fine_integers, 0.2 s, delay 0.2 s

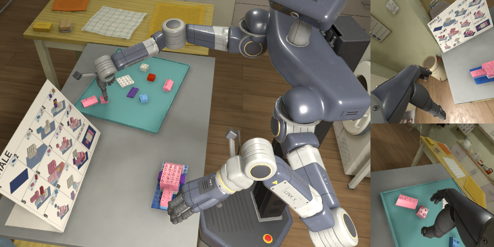R 661 -269 77, 0 1 -100, 17 -99 -1, 73, tips 15 3 124, 24 91 125, 6 90 125, -10 40 66, -22 39 59. L 391 405 281, 0 0 -100, -100 0 0, 96, tips 15 12 123, 21 -106 124, 4 -106 125, -13 -107 122, -28 -104 102. Base. Camera 508 794 1034, -13 -66 -74, -99 13 5
66073,-26922,7732,-31219,-2664,57,7272,1520,265,12398,2416,9064,12508,648,9010,12518,-1013,4018,6592,-2160,3944,5908,39099,40454,28060,22195,-22180,-6,9600,1507,1204,12307,2107,-10568,12423,401,-10621,12530,-1251,-10689,12154,-2811,-10437,10222,0,0,0

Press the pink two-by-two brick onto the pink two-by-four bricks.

66612,-27821,6153,-31321,-2138,68,7252,1525,244,12403,2412,9075,12506,644,8992,12517,-1014,4018,6595,-2177,3959,5858,39090,40479,28042,22185,-22174,-6,9600,1507,1204,12307,2107,-10568,12423,400,-10621,12530,-1251,-10689,12155,-2811,-10437,10222,-1,0,1
